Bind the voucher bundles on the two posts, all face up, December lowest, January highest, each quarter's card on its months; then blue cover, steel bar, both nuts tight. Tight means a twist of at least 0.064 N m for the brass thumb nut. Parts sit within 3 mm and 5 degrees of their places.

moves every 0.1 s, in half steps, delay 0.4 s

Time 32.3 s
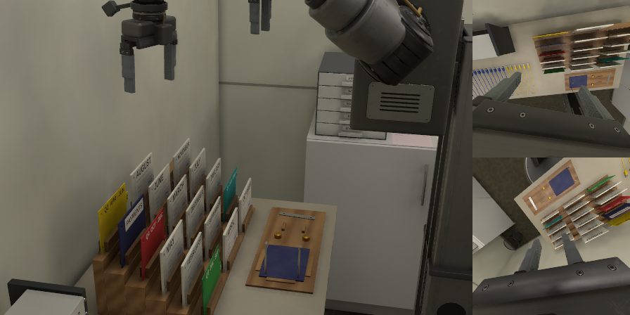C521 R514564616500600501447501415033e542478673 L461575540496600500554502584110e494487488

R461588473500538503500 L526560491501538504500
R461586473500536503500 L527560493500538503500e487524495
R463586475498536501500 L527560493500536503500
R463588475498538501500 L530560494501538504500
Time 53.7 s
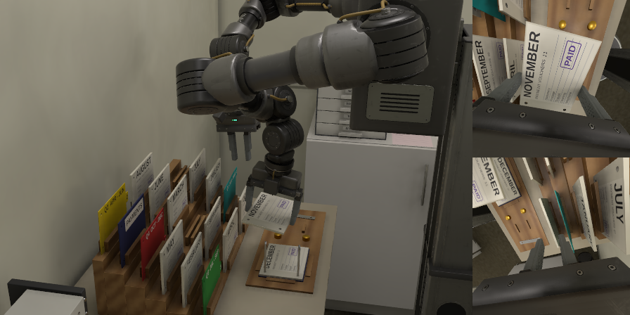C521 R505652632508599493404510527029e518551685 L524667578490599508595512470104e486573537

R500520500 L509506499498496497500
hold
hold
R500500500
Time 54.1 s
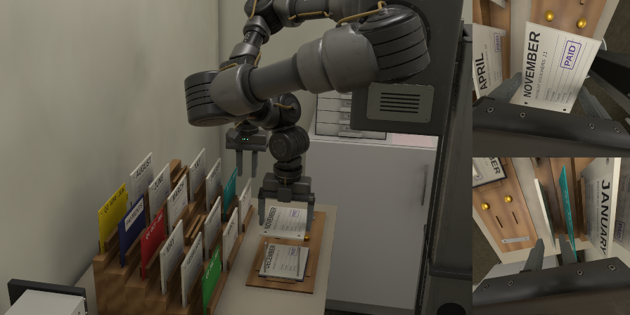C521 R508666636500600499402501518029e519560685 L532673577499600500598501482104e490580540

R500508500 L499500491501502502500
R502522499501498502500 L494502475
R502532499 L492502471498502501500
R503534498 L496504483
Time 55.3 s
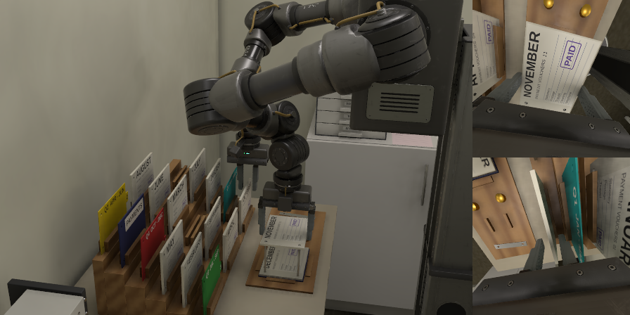C521 R508675636500600500401500517029e520568683 L532678573499600499598500481104e490583537

R500500500 L500528500e514536478
L500512500
hold
hold
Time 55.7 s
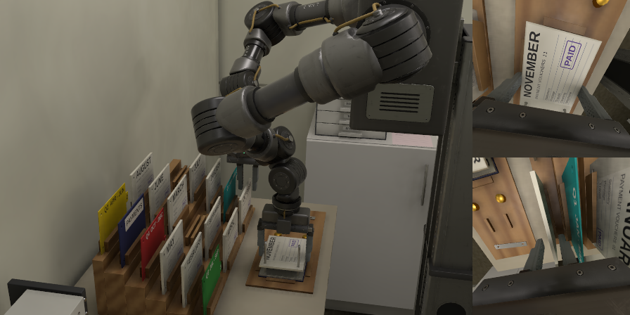C521 R508675636500600500401500517029e520568683 L532692573500600499598500481104e494592535

R500500500500500500471 L502500499500500500510
hold
hold
hold
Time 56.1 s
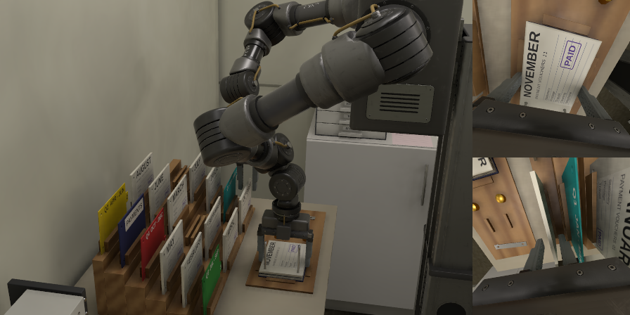C521 R508675636500600500401500517029e520568683 L532695573500600499598500481104e496597532

hold
hold
hold
hold
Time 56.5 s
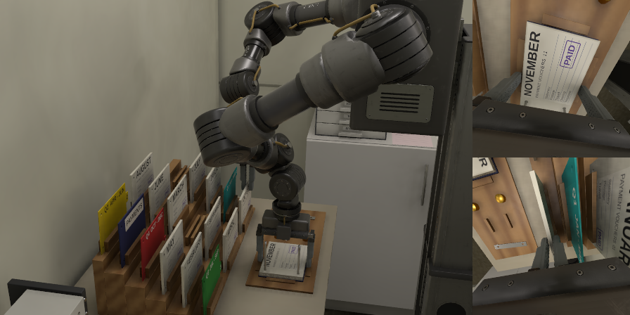C521 R508675636500600500401500517006e520568683 L532695573500600499598500481110e496597532

R500474500 L500472500
R500444500 L500444500
R502416499 L498418501
R502400499 L498404501501500502500e468426528
R499394496498502497500 L493396500502504503500e465402537
R495398489495506493500 L482398498505510507500e468392535
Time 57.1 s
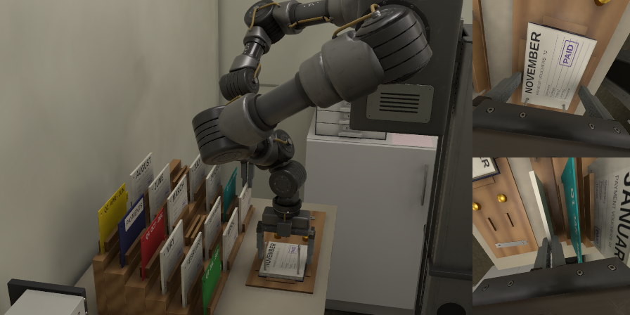C521 R508671636500600500401500517005e520567684 L532691573500600499598500481110e495596532

R488420476494514487500 L467414499508518511500e472396522
R481446462489522481500 L454432498512524516500e476416505
R476468456485526479500 L447444498513526518500e478438486
R475478454483526480500 L446448499514526520500e478450476
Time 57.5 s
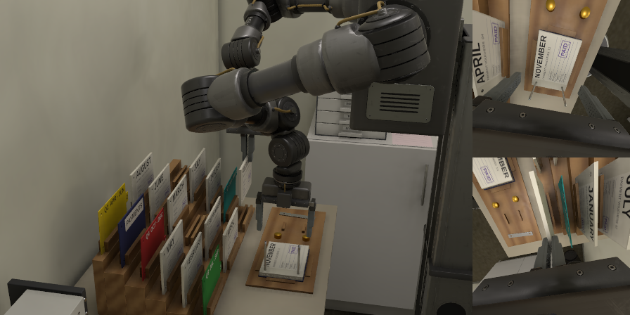C521 R508650635501600499402501518005e519553687 L531671573498600501598503479110e489582536

R478482455483526480500 L445448502514528520500e477452467
R478482455483526480500 L448448503514528520500e477456460
R479482456483526480500 L450448501514526520500e476460453
R476482456485526479500 L448448500517526520500e480464441
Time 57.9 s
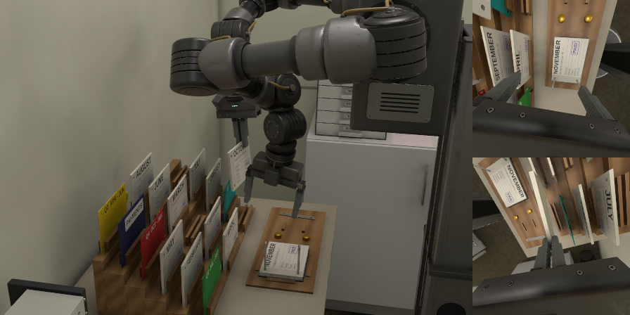C521 R504640628513599489407516533005e518544685 L521656572486598511592517464110e483563538

R475482454485526479500 L448448500517528520500
R474480452483526480500 L448448500514528520500
R475480454483528480500 L448446500514526520500e483500397
R474480457483528480500 L450446501517526520500e486514377
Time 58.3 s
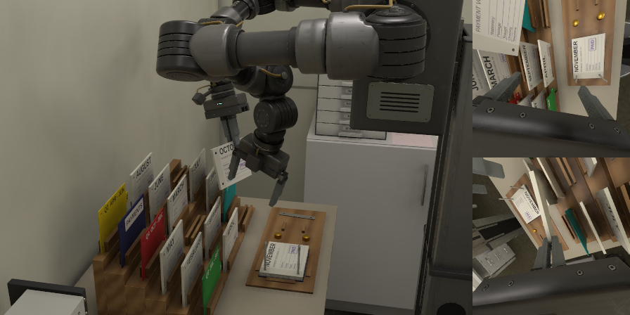C521 R499636618525593474419534547005e516546682 L509645573476594525579534449110e479554529

R476480456483526480500 L451448500517528520500
R475480454485526479500 L451450503516528518500
R473480455485526479500 L446460514516526518500
R474482457483526480500 L443480523514524517500
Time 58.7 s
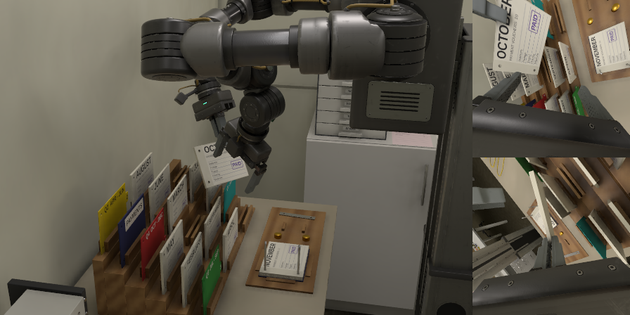C521 R494632608532585458436552557005e513549679 L498633573470586541561551439110e475549511

R478484466487520485500 L455506530509516513500
R484486477490514490500 L472524532505508507500
R492492489495508493500 L487520524
R499498498498504497500 L498508511
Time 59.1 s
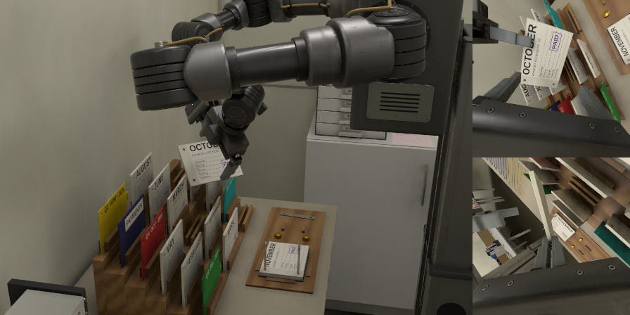C521 R488628598535574443457567561005e512554676 L487624575468576556541564435110e476555485

hold
hold
hold
hold
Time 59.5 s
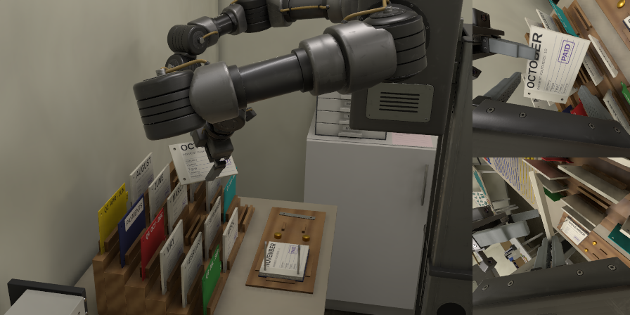C521 R485625594535568436468573560005e512558674 L481627580468573560534568435110e478564479

L494512512
L488524521502502499500
L488524521
L490518514
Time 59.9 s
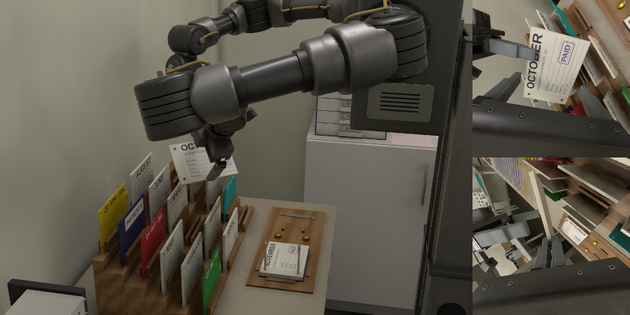C521 R486625594535568436468573560005e512558674 L482627580468573560534568435110e479564479

L494510509
L499506506
L501504504
hold
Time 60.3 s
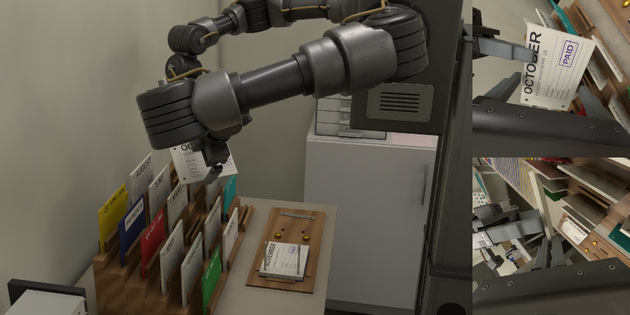C521 R485626594535568435468573560005e512558674 L479631583469573561534568435110e479568481

hold
L502498499500500500486
hold
hold
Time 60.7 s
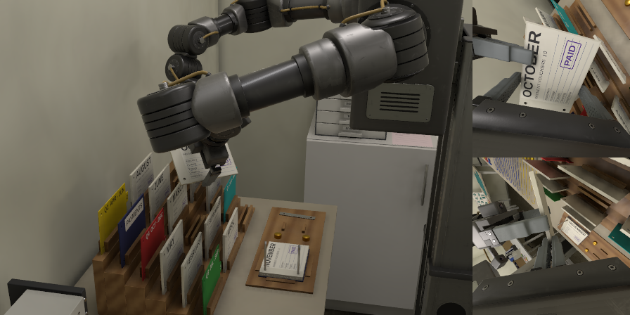C521 R485626594535568436468573560005e512558674 L479633584469573561534568436110e479570482

L500500500
hold
hold
R502500499500500500523
hold
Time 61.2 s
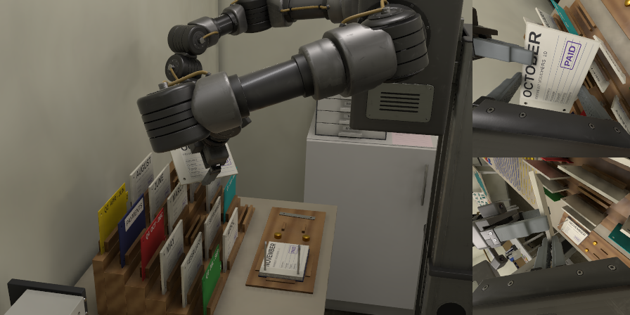C521 R485626594535568435468573560005e512558674 L479633584469573561534568436104e479570482

hold
hold
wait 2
R494490509 L506504498499498498500
R487472526 L515512497497492495500
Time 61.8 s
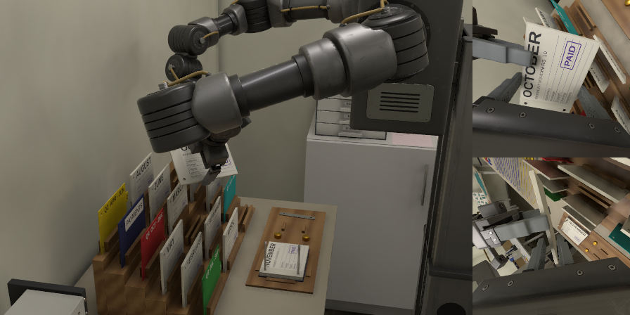C521 R486626594535568435468573560028e512558674 L479633584469573561534568436104e479570482

R487466541502496506500 L527520496494488492500
R496472550505488511500 L537528496491484487500
R508486549510480517500 L544532496488480486500e487492565
R517502537512476521500 L544534493488478486500
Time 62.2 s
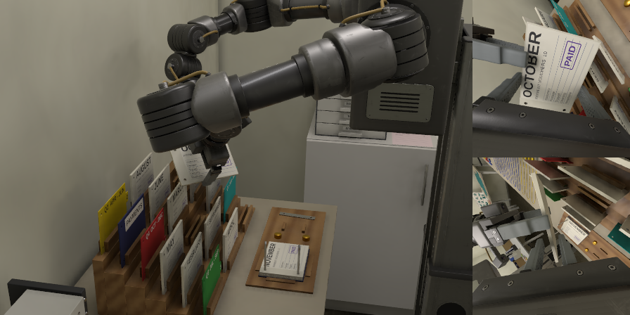C521 R485624595535568435468573560028e512557674 L479634584469574560536568436104e479570482

R524516530513474522500 L544534493487478485500
R526520526513474522500e504474509 L544534493487480485500
R525520524512474524500 L546534492487480485500
R523520525512476524500 L546534492488478484500
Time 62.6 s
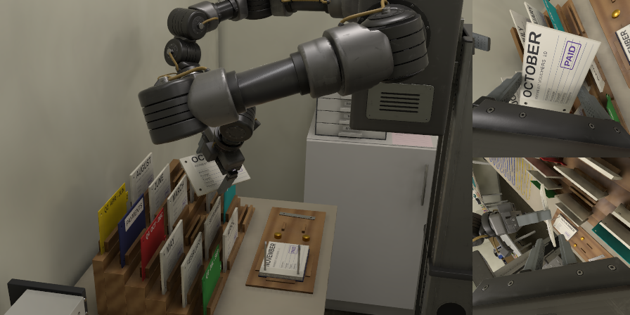C521 R484620605534574442455566560028e513549678 L487640583469580551550560437104e478570491

R524518527513476522500 L546534492488478484500e507500571
R524516527515474524500 L547534494487478485500e508490580
R523518525513474522500 L546534492487480485500e510482576
R521518527513476522500 L547532494487480485500e513484570
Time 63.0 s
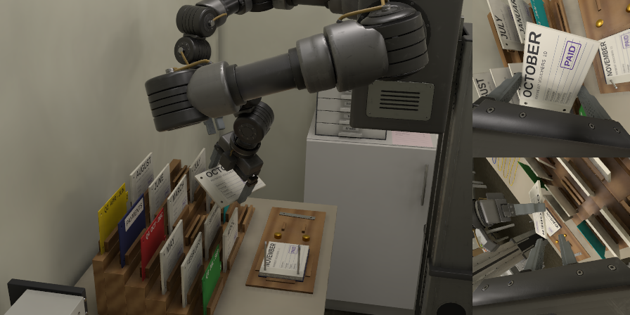C521 R489624611530584455434552554028e514544680 L497647582471588539565548441104e478570506

R523518525513476522500 L546532492488478484500e516496557
R522516524512474524500 L546532492490478485500e518510546
R522516524512474524500 L547534491490480485500e519514541
R522516524513476522500 L549532492488480484500e520508542
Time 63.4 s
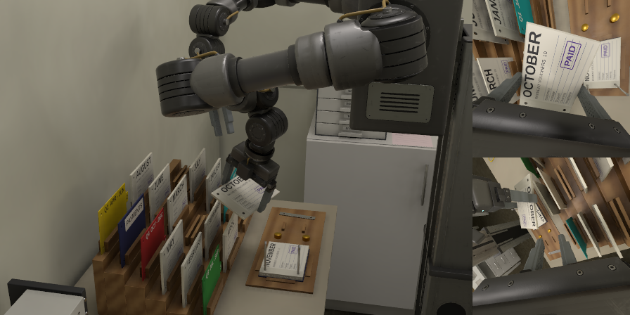C521 R494628617521593469417534544028e516541683 L507655580476594526579534449104e480569522

R523518525513476522500 L549532492488478484500e519510538
R522516524513474522500 L548532495488478484500
R520516525513476522500 L547532494488480484500
R520516525512476524500 L546530492490480485500
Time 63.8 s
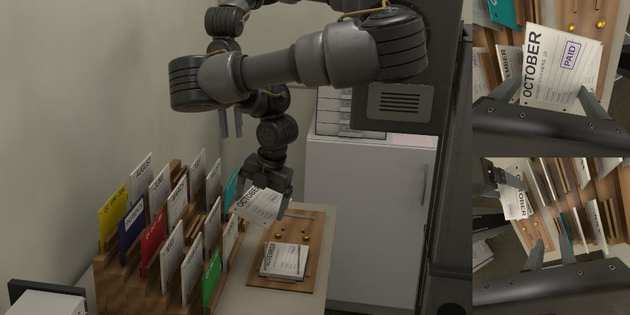C521 R498631621511597479407517531028e518540686 L515661579483597517588523459104e483570532

R519516521511478519500 L540526494491484487500
R516510516509482516500 L530520498493488490500
R510506510507488510500 L519512499495492493500
Re498498497
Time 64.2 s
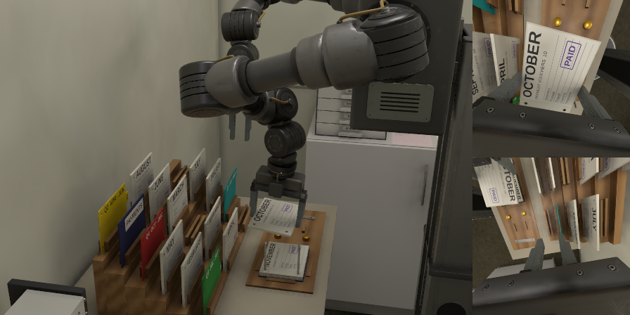C521 R503635628495599490401496512028e520540688 L527669577494600505596507474104e487575539

hold
hold
hold
L498500484
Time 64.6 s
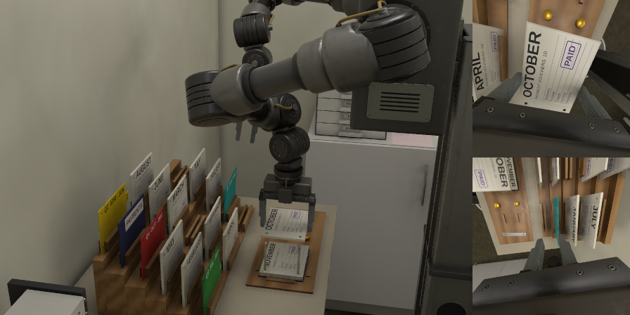C521 R506637631486599495401486500028e521542689 L533673577500600500598500482104e490580540

L495500472
L495502476
L497506490
L499510498
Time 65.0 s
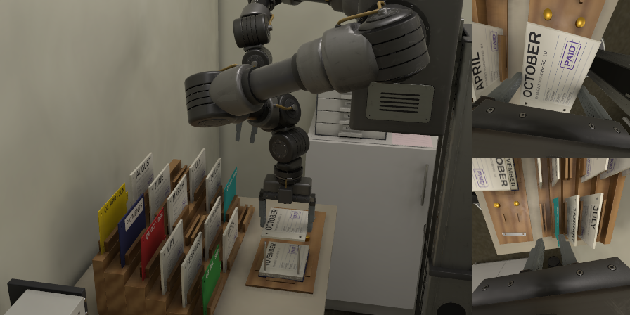C521 R506637631486599495401486500028e520541689 L533673577500600500598500482104e490580540

L500514500
L501530502
R500500500 L500548500e511528495
L500566497e516538491
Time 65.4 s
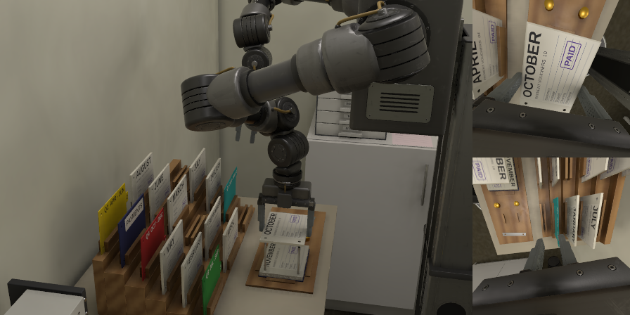C521 R506637631486599495401486500028e520541689 L532674573500600500598500482104e489581537

L502574499
L500560500
L500540500501500502510e514532485
L500518500e508520487
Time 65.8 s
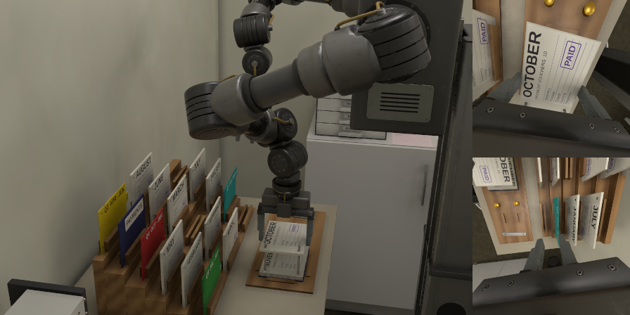C521 R506637631486599495401486500028e520541689 L532682573500600500598500482104e490585536

hold
hold
hold
L500500500
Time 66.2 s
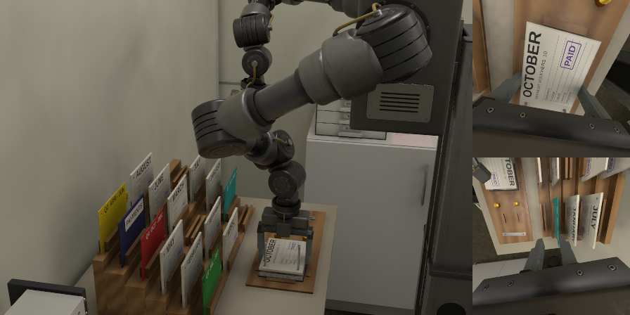C521 R506637631486599495401486500028e520541689 L532694573500600500598500482104e494594534

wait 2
L500474500
L500446500
L500420500
L499406498500500500460e472440515
L485402496500500500460e466424512
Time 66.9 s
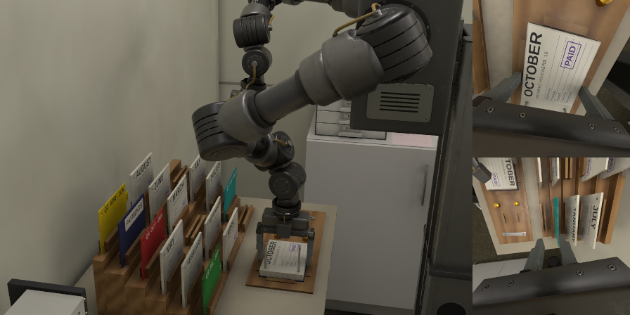C521 R506637631486599495401486500028e520541689 L532694573500600500598500482110e495595533

L467408489499500498460e460400506
L443426479499500498460e458408478
L422444470497500500460e457428447
L411456468500500500460e462442429
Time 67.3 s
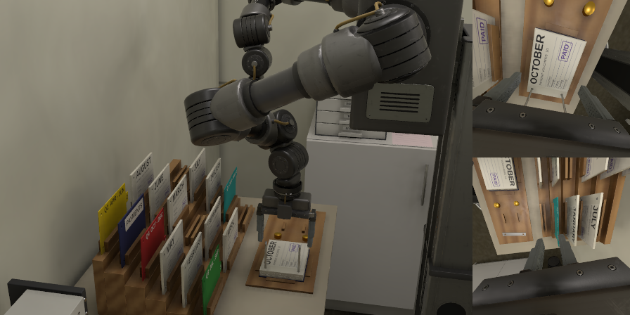C521 R506637631486599495401486500028e520541689 L532678573500600501598501482110e490586534

L408458467500500500464e467444425
L407460466e472444426
L409460469
L409460469
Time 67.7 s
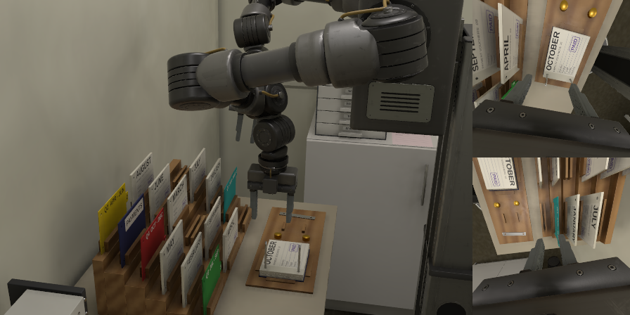C521 R506637631486599495401486500028e520541689 L521662569500600500598500482064e481568530

L411460468
L411460468
L411460468500498500500
L411460468
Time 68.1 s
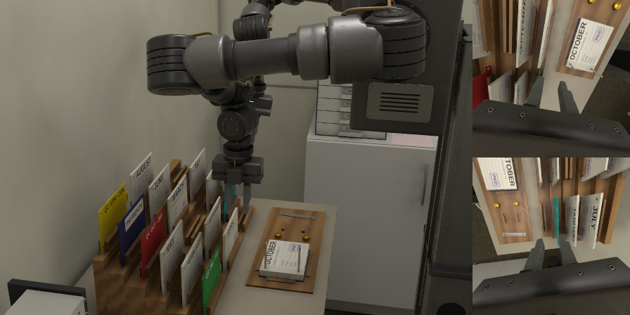C521 R506637631486599495401486500028e520541689 L501653561500600500598500482028e476556514

L408464467
L410488473e501480480
L415514480
L439534490
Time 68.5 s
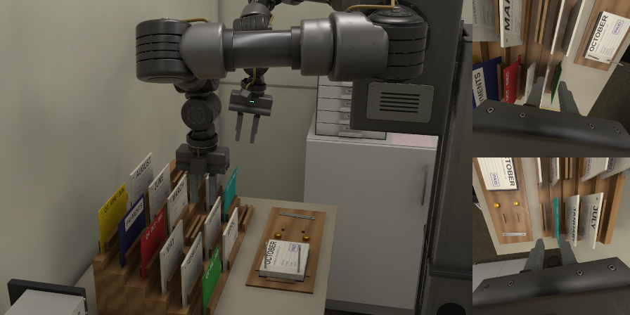C521 R506637631486599495401486500028e520541689 L482645554500600501598500482028e474547501

L466540497e498534511
L487528502e499530508
L498510501500500503500
hold
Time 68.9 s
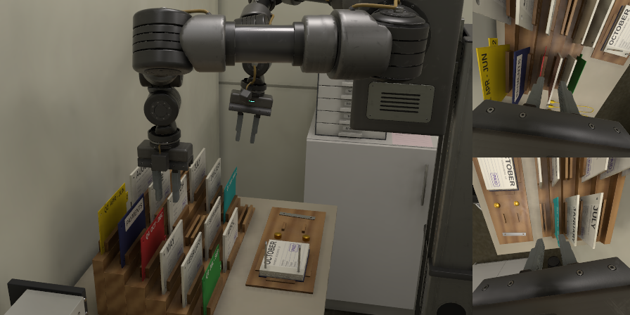C521 R506637631486599495401486500028e520541689 L465641549500600501598500483028e474543496

hold
L500514500
L498530501
L501536502
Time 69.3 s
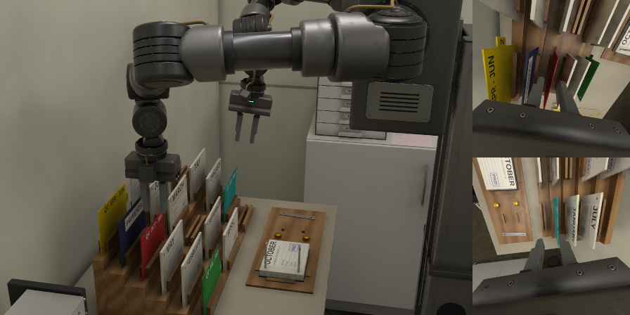C521 R506637631486599495401486500028e520541689 L458647548500600500598500482028e474548497

L503532500
L500518500
hold
L501500502
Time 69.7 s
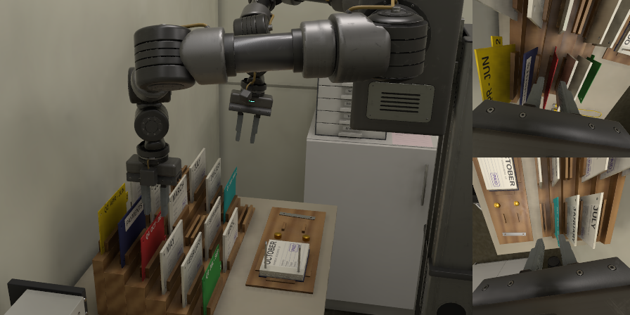C521 R506637631486599495401486500028e520541689 L458650548500600500598500483028e474550498

L501500502500500500472
hold
hold
hold
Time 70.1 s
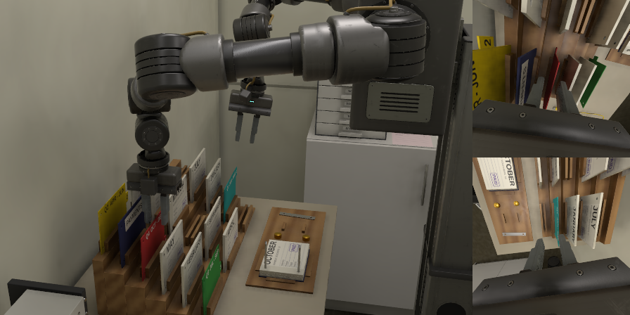C521 R506637631486599495401486500028e520541689 L458655548500600500598500483028e474554499

hold
hold
hold
hold
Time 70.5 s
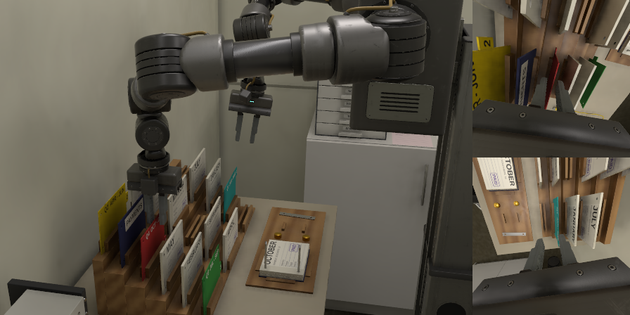C521 R506637631486599495401486500028e520541689 L458655548500600500598500483011e474554499

R497496492498496504540 L502472499
R496492483497492507540 L502444499
R494488475498488511540 L502418499
R490486468496484515540 L502400499e500430486
R487484465494482516540 L502392503500496497500e502424489
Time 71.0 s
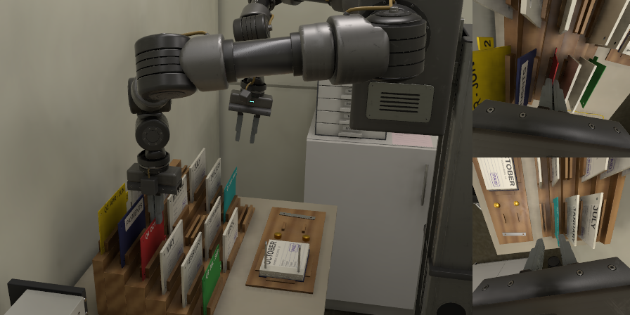C521 R506637631486599495401486500028e520541689 L458655548500600500598500482001e474554499

R489484464494482516540 L504400509501492492500e506422501
R488482462496482515540 L509432523504486485500e505442514
R486484463496482515536 L516468533504478478500e502478523
R485482462494482516500 L517492537506474474500
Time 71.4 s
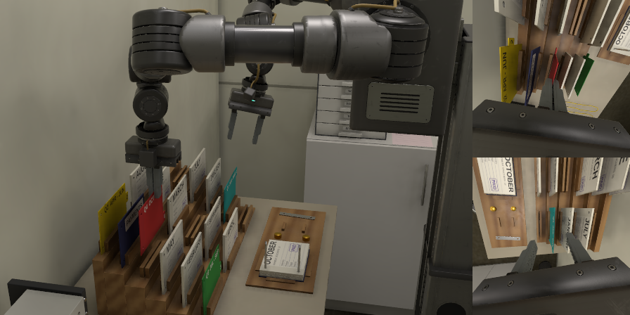C521 R504635625478597490403477491064e519541687 L458636548499600500599501483001e474543496

R488484462494482516500 L515502538509474474500
R488484462494482516500 L517504537507476475500
R488482462496480518500 L518504539507474475500
R489482464496480518500e498502497 L519504541507474475500
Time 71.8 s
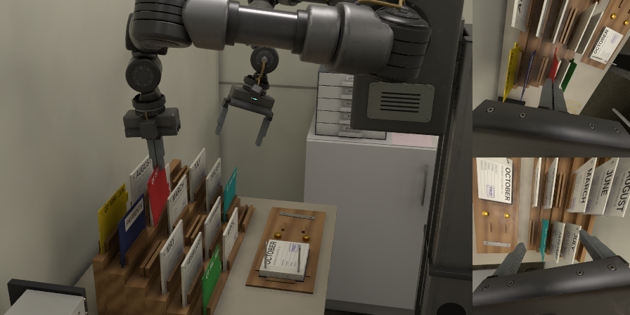C521 R502631618469594484408467480103e518541685 L460624553509600503599491493001e475531498

R489482464496482515500e497506495 L518504539507474475500
R488482462496482515500e498512497 L516502540507474475500
R488482459494482516500 L516502540509474474500
R489482461494482516500 L516502540509474474500
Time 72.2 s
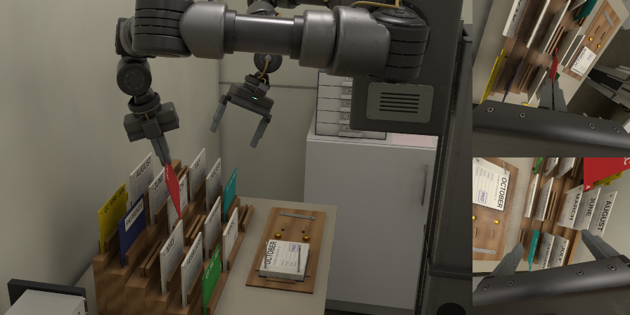C521 R498627609460588475418453468110e517544684 L464624562528595513595470513001e474537502

R488482462494482516500 L515502538507474475500
R485488459496480518500 L516502540507474475500
R482494457494482516500 L515502541507474475500
R476512456496486512500 L513502540507474475500
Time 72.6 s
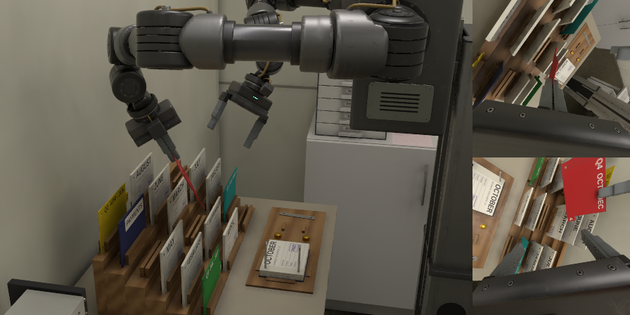C521 R496624600454582466429443459110e516546683 L468625571541587525583452528001e474543505

R470524458497490510500 L512502538507474475500
R474526467 L510502532506478481500
R483522483498498501500 L506500523505484487500
R493512493 L505498511504492492500
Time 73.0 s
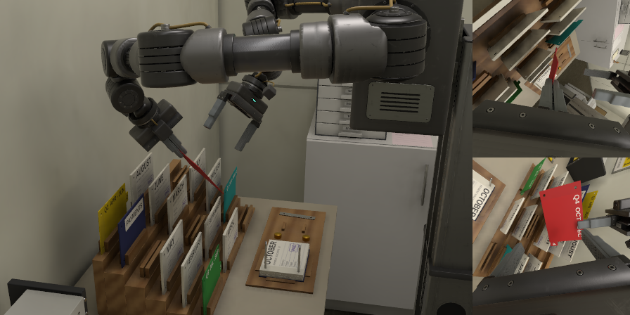C521 R493622591450575457442434453110e517553684 L471625579550577538566437540001e474551506

L503498505
hold
hold
R493512490502498499500
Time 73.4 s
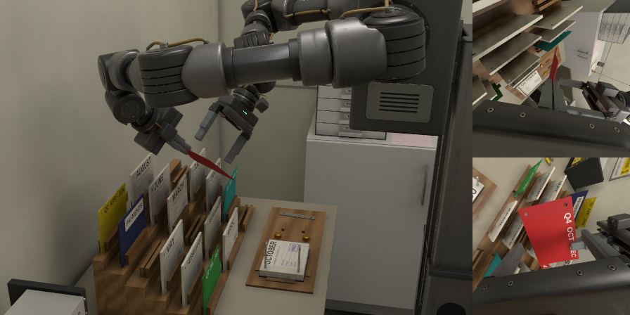C521 R488627586450573454445432451110e517562681 L472625585554569549551427546001e475559505

R486524480
R486524480
R489518488
R493510493
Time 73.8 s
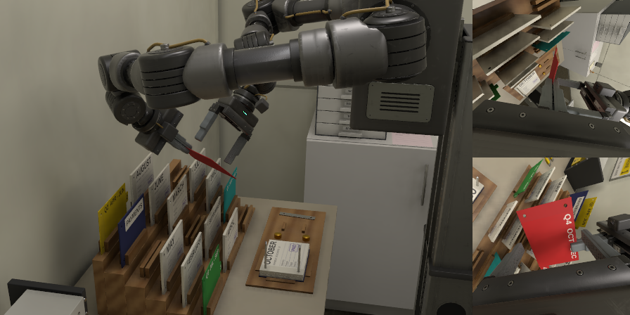C521 R488627586450573454446432451110e517563681 L473625586554568549551427546001e475560505

R497506495
R499504498
hold
R500500500
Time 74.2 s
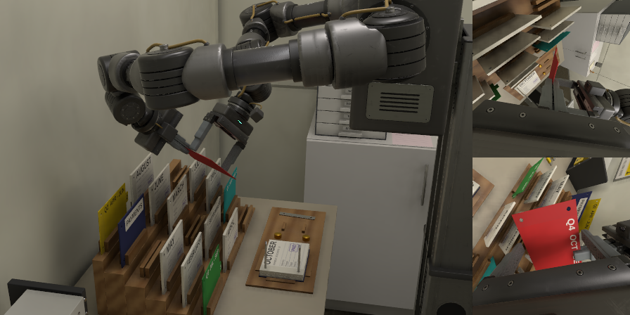C521 R485632582450574454446432450110e516567678 L472625586554568549551427545001e475560505

R502500499500500500486
L500500500
hold
hold
hold
